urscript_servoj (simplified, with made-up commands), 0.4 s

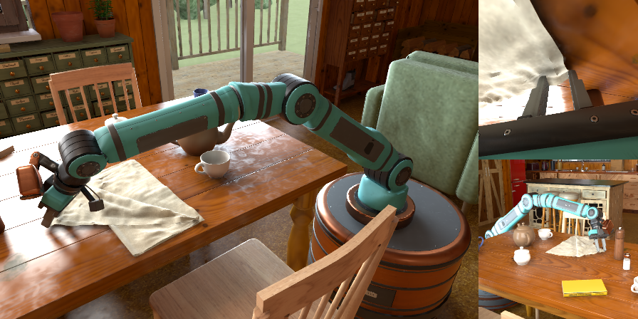R joints -9 49 49 -24 56 45, 1187 109 778, 49 -26 -83, 46 89 0, 30. Camera 978 909 1331, -29 -82 -49, -94 33 0
servoj([-0.1621, 0.8470, 0.8577, -0.4118, 0.9777, 0.7933])
rq_move(185)

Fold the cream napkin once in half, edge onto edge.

servoj([-0.1625, 0.8475, 0.8650, -0.4158, 0.9702, 0.7976])
rq_move(209)
